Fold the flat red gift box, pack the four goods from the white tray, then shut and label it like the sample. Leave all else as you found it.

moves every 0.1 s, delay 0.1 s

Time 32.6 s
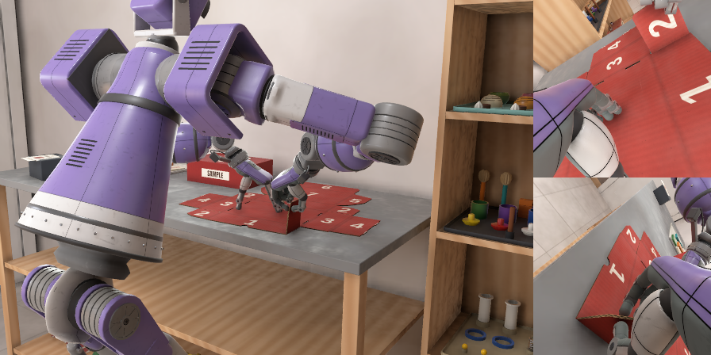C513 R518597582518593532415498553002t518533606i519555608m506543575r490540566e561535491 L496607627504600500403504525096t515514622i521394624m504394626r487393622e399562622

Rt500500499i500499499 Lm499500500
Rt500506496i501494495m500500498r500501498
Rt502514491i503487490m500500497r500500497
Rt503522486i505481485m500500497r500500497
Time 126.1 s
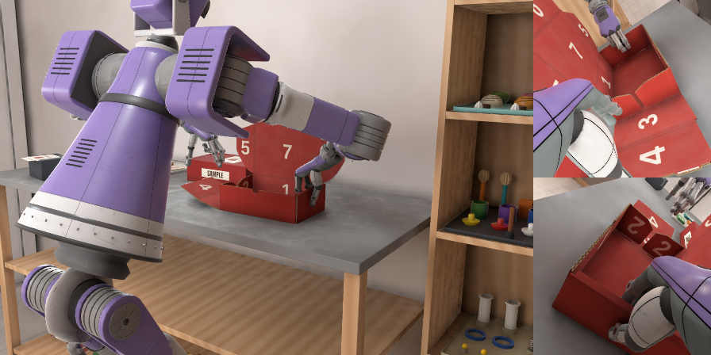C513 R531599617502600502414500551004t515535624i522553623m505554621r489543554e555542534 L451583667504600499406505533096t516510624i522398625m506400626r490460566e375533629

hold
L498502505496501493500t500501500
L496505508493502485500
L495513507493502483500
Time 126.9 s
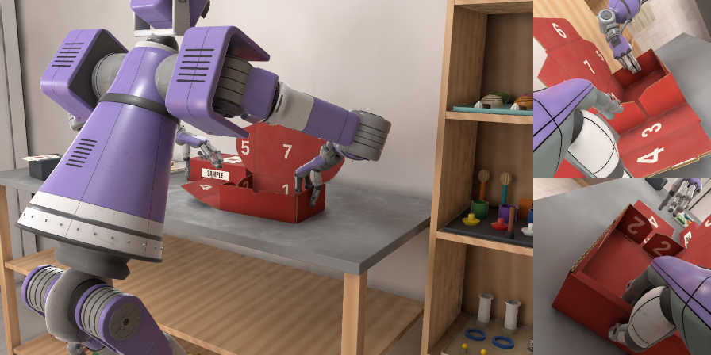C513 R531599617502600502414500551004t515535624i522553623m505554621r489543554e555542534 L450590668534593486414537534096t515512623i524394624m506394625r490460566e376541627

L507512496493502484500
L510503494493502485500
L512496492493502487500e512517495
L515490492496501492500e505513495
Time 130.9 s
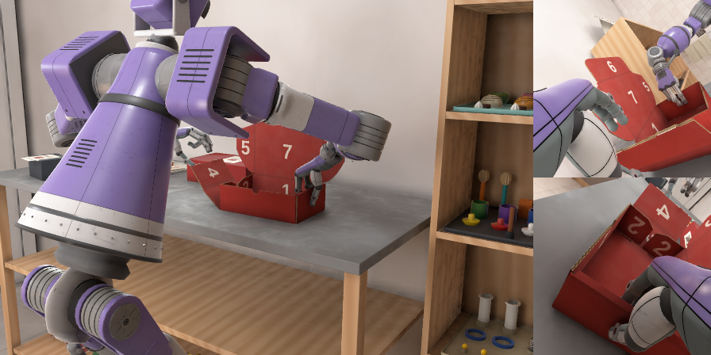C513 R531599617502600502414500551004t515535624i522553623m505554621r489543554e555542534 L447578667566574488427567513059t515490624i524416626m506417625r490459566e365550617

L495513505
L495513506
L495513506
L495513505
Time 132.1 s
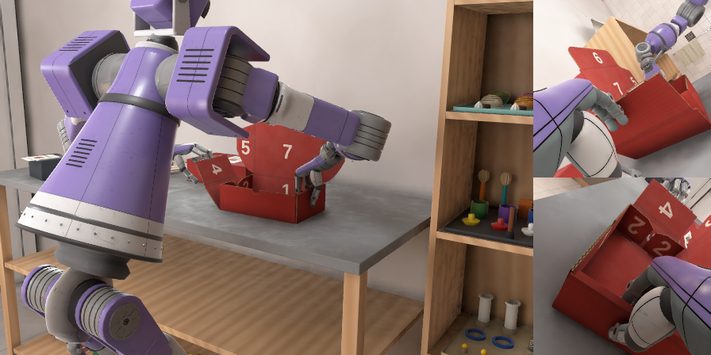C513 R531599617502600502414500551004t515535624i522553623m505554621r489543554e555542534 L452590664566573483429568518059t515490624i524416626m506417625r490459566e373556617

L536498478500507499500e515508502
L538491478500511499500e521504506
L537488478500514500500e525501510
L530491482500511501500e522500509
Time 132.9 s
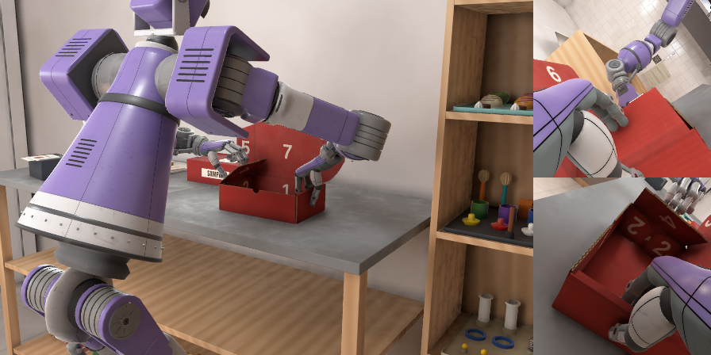C513 R531599617502600502414500551004t515535624i522553623m505554621r489543554e555542534 L478586647557576469433565536058t515490625i523419625m506416625r490459566e387558622

L509507497508500513500
L505504499505500508500i500501500m500499501
L502503501t500499500m500500501
Lt500494499i499503500m500503500r500500499
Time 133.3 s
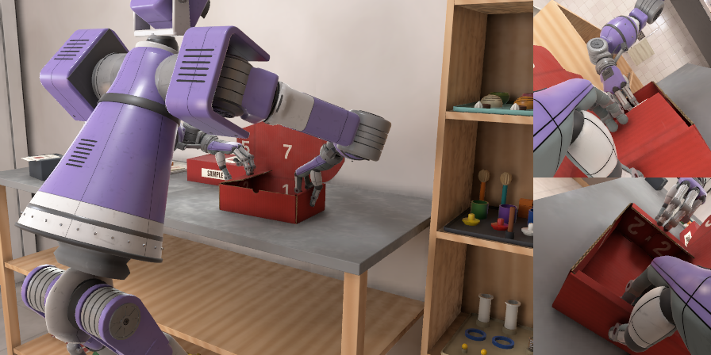C513 R531599617502600502414500551004t515535624i522553623m505554621r489543554e555542534 L481589645544586476424550541059t515490625i524416625m506417625r490459566e387555624

Lt501490499i499505500m500505500r500500497
Lt501492499
L503502501501500504500m500506500r500500497
L506505499505500510500t500493500i500503500r500500498
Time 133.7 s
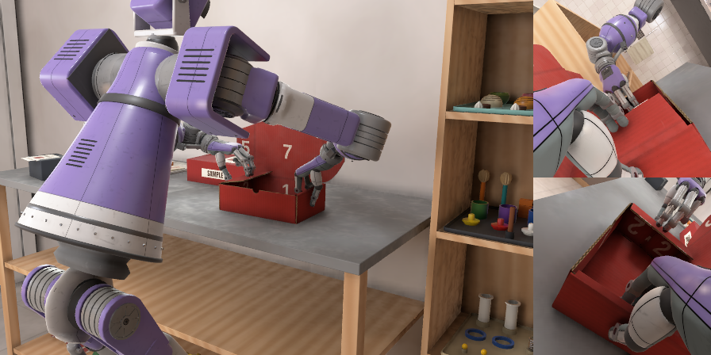C513 R531599617502600502414500551004t515535624i522553623m505554621r489543554e555542534 L481589645544586476424550541053t515487624i523420625m506418625r490459564e387555624

L507507498508500514500t500493500m500505500
L506508498509500516500
L505509499509500517500r500500501
L504509499509500516500m500503499e510486509
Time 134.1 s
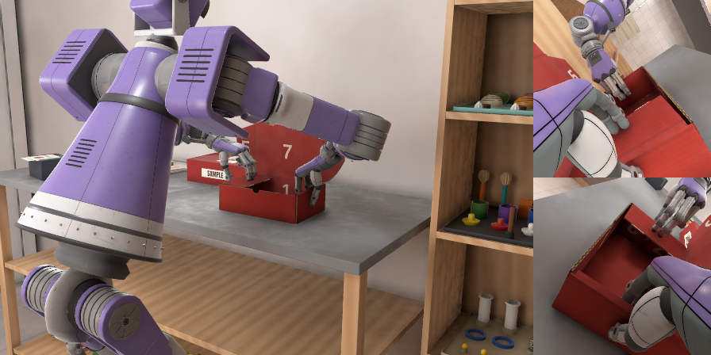C513 R531599617502600502414500551004t515535624i522553623m505554621r489543554e555542534 L482591645527595485416531545050t515487624i523423625m506421625r490459562e389551627

L503507500509500516500t501493499m500503499
L502507500508500516500t501490499i500504499m500505499
L502507501509500516500t501489498m500506499
L501506501509500516500t501489498i500505499m500507499r500500499
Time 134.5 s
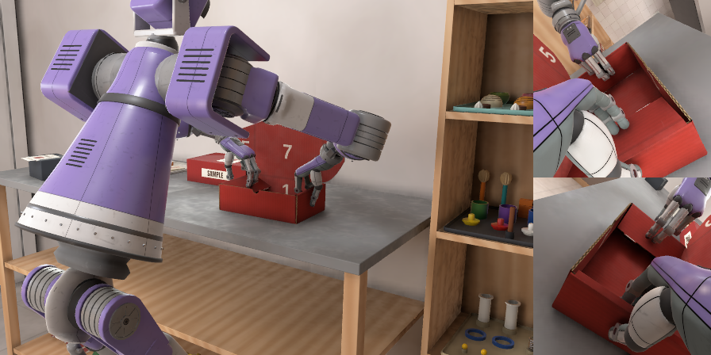C513 R531599617502600502414500551004t515535624i522553623m505554621r489543554e555542534 L482593645503600498412503548046t515484624i523424625m506423625r490459563e394545631

L501506501509500516500t501488499i500504500m500507499
L502507501509500517500t501489499i500504500m500508499
L502506501507500513500t501489499i500504500m500508499
L502504501503500507500t501487498i500505500m499508499r500500499
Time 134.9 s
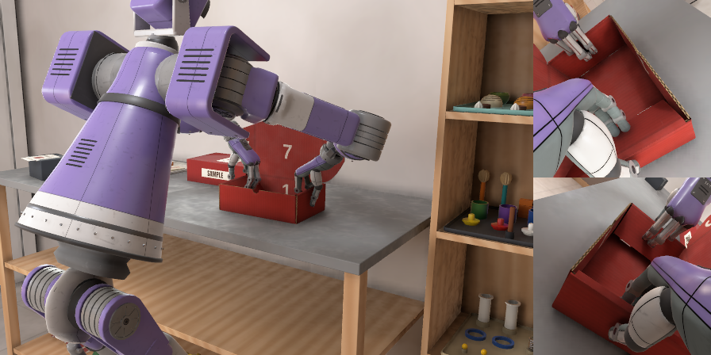C513 R531599617502600502414500551004t515535624i522553623m505554621r489543554e555542534 L481595646478597512415475546036t515479624i523429625m507426624r490459562e403542633

Lt501485497i500505499m499508498
L501502501500500500500t501483496i500505499m500508498
Lt501481496i500505499m500508498
Lt501481495r500499499
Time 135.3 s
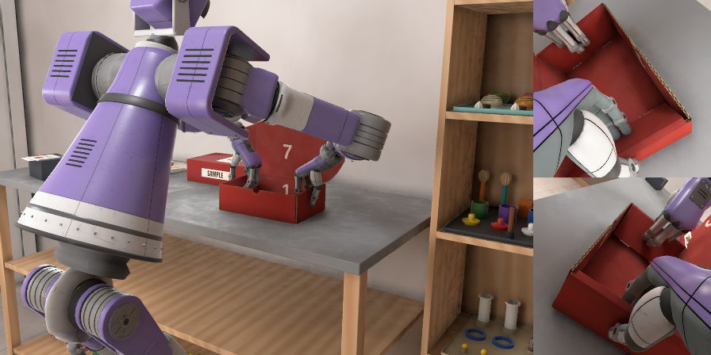C513 R531599617502600502414500551004t515535624i522553623m505554621r489543554e555542534 L481595646472595515417469545029t515477624i523434624m506431624r490459561e405541634

Lt502480495i499504499m500507499r500499498
Lt502479494i499505499m500507498
Lt502480495m500507499r500499497
Lt501484496i500501500m499504499
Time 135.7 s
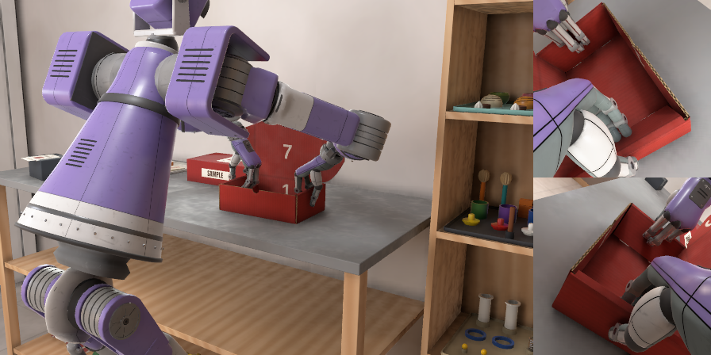C513 R531599617502600502414500551004t515535624i522553623m505554621r489543554e555542534 L480595646472595515417469545024t515475624i523437623m507435624r490458559e405541633

L504503500t501489498i501497501m500501500r500499498
L503508500t501492498i501495501m500499500r500499498
L501513501t500494499m500498501
L500517501t500495500m500497502r500501500
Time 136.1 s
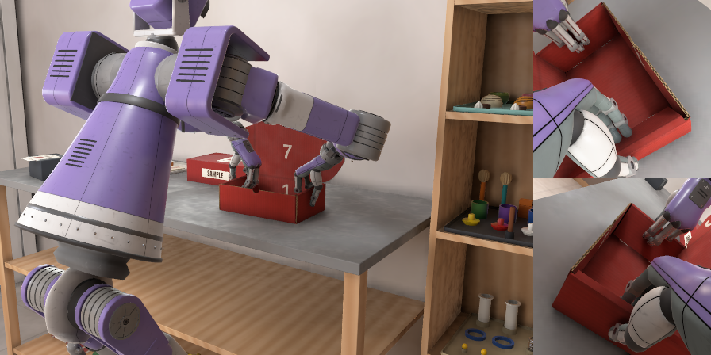C513 R531599617502600502414500551004t515535624i522553623m505554621r489543554e555542534 L480596646473595515416469545024t515475624i523436624m506436623r490457557e405541633

L500518502t500496500i500498501r500501502
L500516502t500497500m500499501r500501503
L500513502t500498500r500501504
L499510502i500499500r500501504
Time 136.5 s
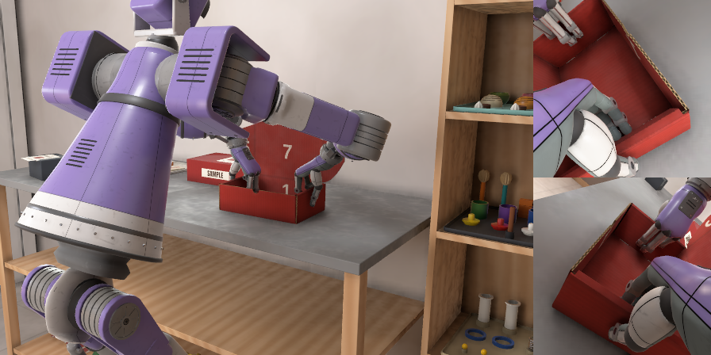C513 R531599617502600502414500551004t515535624i522553623m505554621r489543554e555542534 L480602646473595515416469545029t515476624i524432625m506431625r490458558e405544632

Lt501498500m500501500
Lr500501503
hold
Lt501494499i500502500m500503499
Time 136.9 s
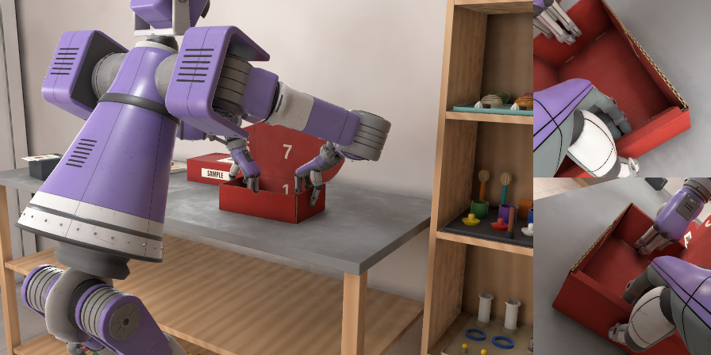C513 R531599617502600502414500551004t515535624i522553623m505554621r489543554e555542534 L480603646474595515416470546032t515477625i524431625m507430626r490459562e404544632

Lt502480495i499509498m499510497
L498505502499500500500t503466487i498517495m499518493r500499498
L497504503498500499500t504462483i498520493m499521491r500500497
L498504503499499499500t504463484m499522491
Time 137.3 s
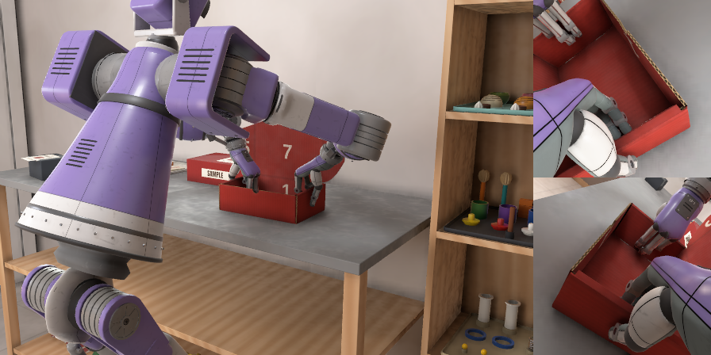C513 R531599617502600502414500551004t515535624i522553623m505554621r489543554e555542534 L479603646475596514416471546024t515472623i523434625m506432625r490459562e404544632

L500502502499500498500t505464484i498518494m499519492r500500497
L500501501498500498500t505463483i498512496m499513495r500499498
L500501502498499498500t505461480i498509497m500509497
L500501502498499497500t506460478i498508497m500507498r500499497
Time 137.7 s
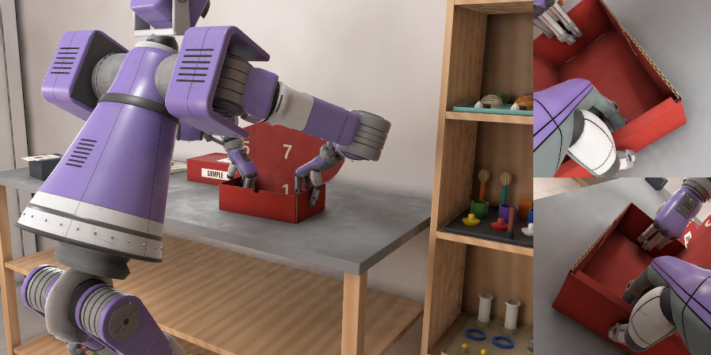C513 R531599617502600502414500551004t515535624i522553623m505554621r489543554e555542534 L478603647476596513416473547005t515466622i522447621m505446620r490457561e402545632

L500502502498499497500m500508498
L500502502498499497500r500500498
L500502502498499497500i499510496m499509496
hold
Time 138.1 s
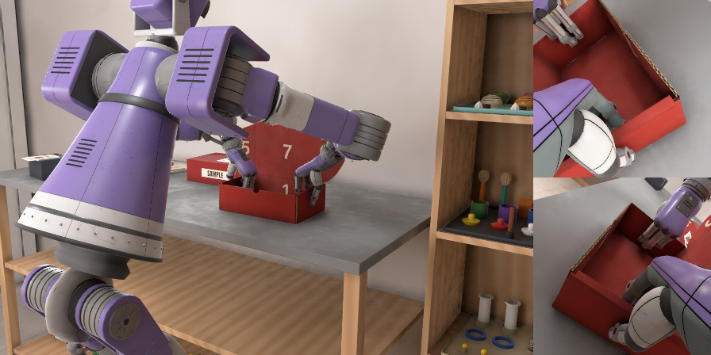C513 R531599617502600502414500551004t515535624i522553623m505554621r489543554e555542534 L478603647478597512415475547004t515465622i521447622m506446622r490454561e401545632

Lr500501498
hold
Lt504469487i499508497m500507497r500501499
Lt501489497i500503499m500502499r500501500
Lt500501500i500499500m500499500r500500501
Li500499500r501500500
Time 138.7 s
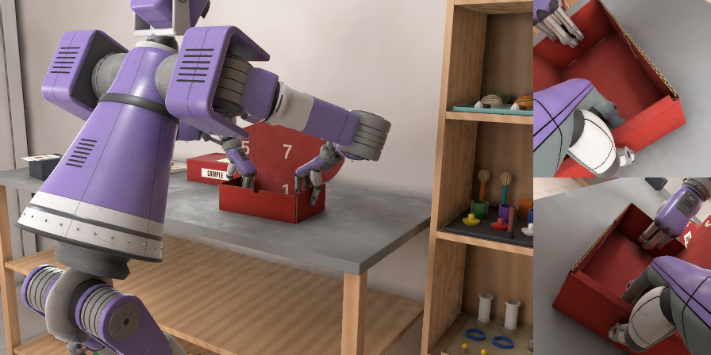C513 R531599617502600502414500551004t515535624i522553623m505554621r489543554e555542534 L478603647479597511415476547005t515466623i522446622m505446622r489454561e401545632

Lt500501499i500498500m500498500r500500499
Lt500501499i500498500m500497500
Lt500502499i500497500m500497500
Lr500501500
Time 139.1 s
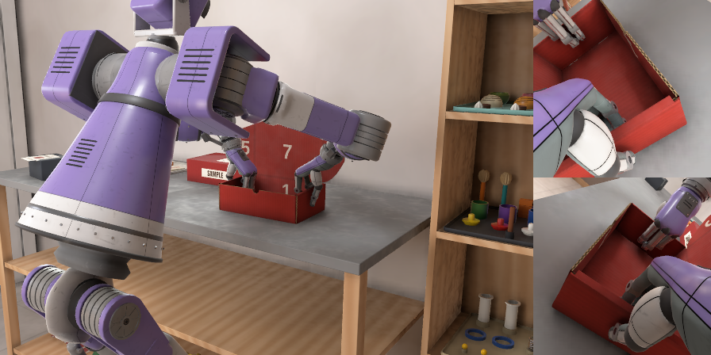C513 R531599617502600502414500551004t515535624i522553623m505554621r489543554e555542534 L478603647480597511415477547010t514469623i522444623m505444622r489453561e401545632

L500500502i499500500
L500494502499500499500i500501500e497494502
L500488502499500498500
L499484503498499496500
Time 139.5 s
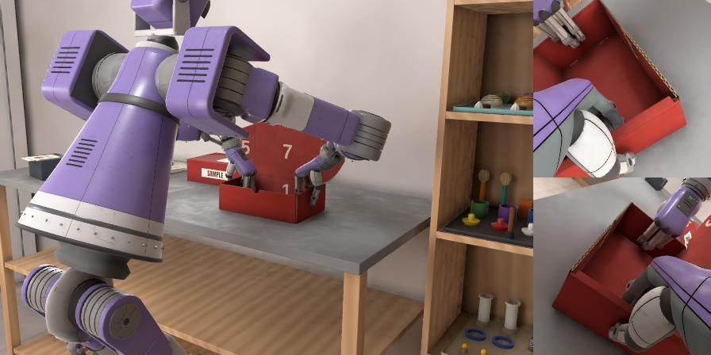C513 R531599617502600502414500551004t515535624i522553623m505554621r489543554e555542534 L478602647480597510415478547013t514470622i521443623m505442622r489454561e400544632

L498484504496499493500
R498516499497500501500 L496488505493499489500
L495494505491499485500t501498500
L495498506491499483500
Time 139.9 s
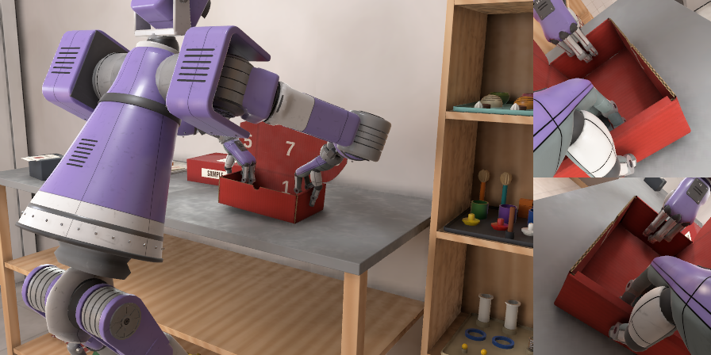C513 R530600617501600502414500551003t515536624i522554623m505555621r489543554e555542535 L479596647489599505413488548015t514473622i522443623m505441622r489453563e397543632

L496500507492498484500t501494499r501502496
R503516495 L496500507494498489500t501491499r501503495
Lt501489498r501503495
Lt501490498
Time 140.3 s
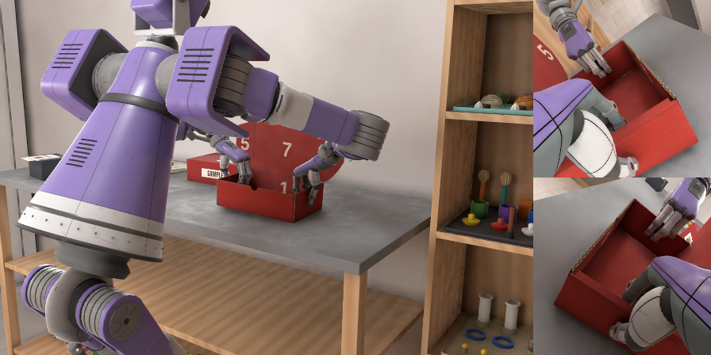C513 R529599618502600502413500550004t515536624i522555623m505555622r489544555e555542535 L478596648509599495413510548016t515474623i522443623m505441622r490454561e391547629

Lt501492497r500501499
Lt500499501i502494503m502496503r500506506
L499503503500499502500t500503502i502497503m502498504
L496504505501500503500t500503502m501499503r500504506
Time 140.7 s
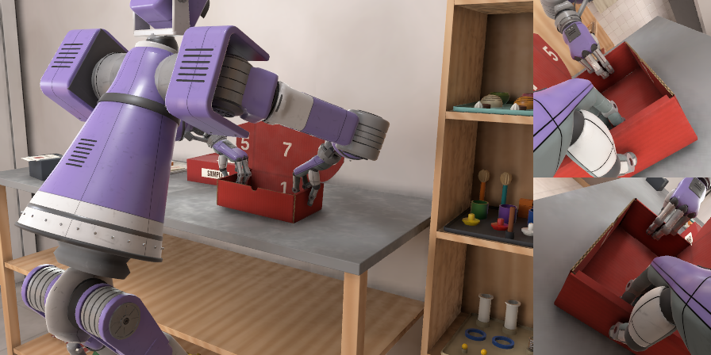C513 R529599618502600502413501550004t515536624i522555623m505555622r489544555e555542535 L477596648510599494413512548014t515471623i522442623m505441622r490456560e390547629

L497505505501500502500t500503501i501504501m500503501
L499505503i500505500m500505500
L501505501i500506500m500505500r500500501
L501504501t500497499i500502499m500501499
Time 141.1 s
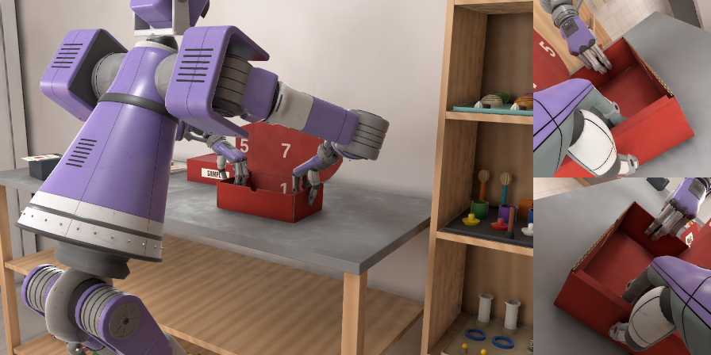C513 R529599618502600502413501550004t515536624i522555623m505555622r489544555e555542536 L476597649508600496412509547018t515474625i524442626m506441626r490460565e390547629

L501504501t501487497i499506497m500504497r500499500
L501504501500500501500t502475492i497512495m499510494r500499498
Lt504465485i496518492m499516491r500500497
L501504501t504470485i496519491m499516491r500500497
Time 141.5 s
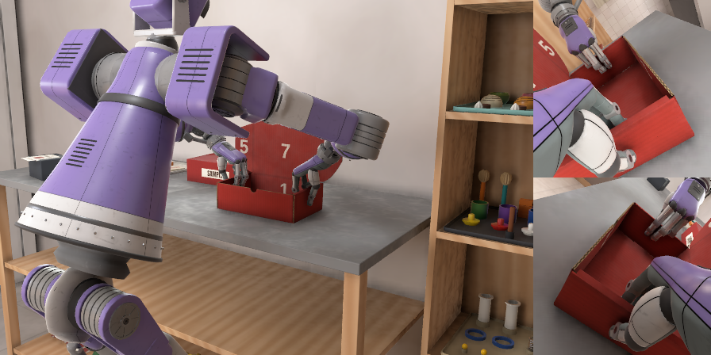C513 R529599618502600502413501550004t515536624i522555623m505555622r489544556e555542536 L476597649508600496412509547006t516464622i524444625m506443624r490459564e390547629

L501507501t504470485m498516491r500500497
L501511501t504470485i497519491r500500497
L500513501t505469485r500499497
L500516501m496515492
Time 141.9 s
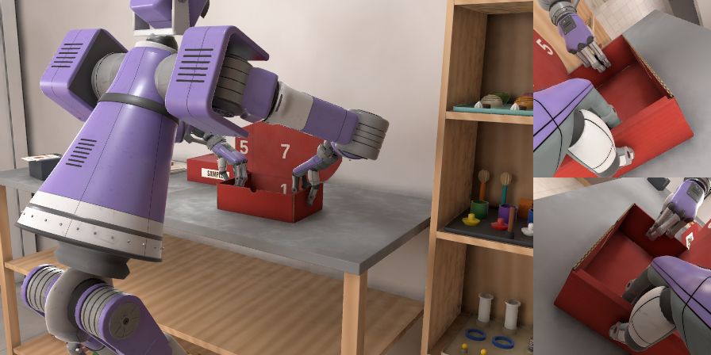C513 R529599618503600502413501550004t515536624i522555624m505555622r489544556e555542536 L476598649508600496412509547003t515464622i519447624m509445623r490459560e390548629

L500517502
Li501518492r500499498
hold
hold
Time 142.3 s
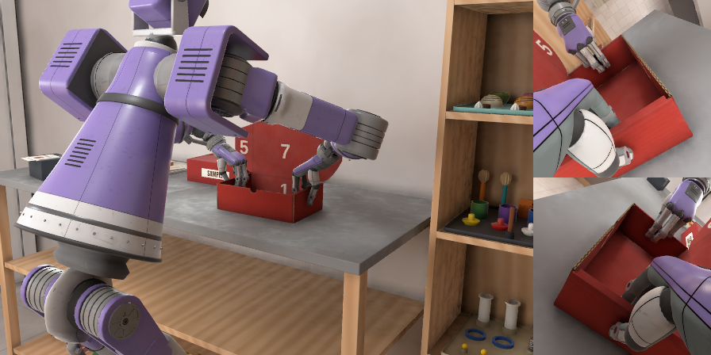C513 R529599618503600502413501550004t515536624i522555624m505555622r489544556e555542536 L476598649509600496413509548003t514464622i518446624m503445623r490457558e390548629

Rt502518493i500494498m500495498r500499500 L501518503500500502500t505473488i501516493m502513494r500500499
Rt500501500i500499500m500499500r500500501 L502520503500501503500t504477490i501514494m502511495r500500499
Rt500499500i500501500m500501500 L501522503500501504500t503479492i499513495m502510496
Rt500499500i499502500m500502500 L500523502500500504500t502480493i495510496m501509496
